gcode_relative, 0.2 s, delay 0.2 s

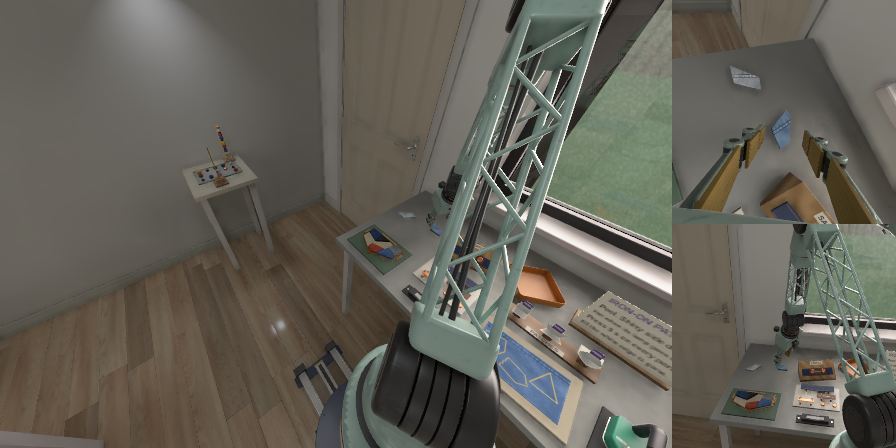R 387 -703 94, 20 -39 -90, -53 -81 24, 74. Base. Camera 47 161 808, 59 -43 -68, -59 -80 0

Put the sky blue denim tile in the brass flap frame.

G91 G1 X5.1 Y-7.6 Z-8.8 A6.6 B3.0 C0.3 S63.0
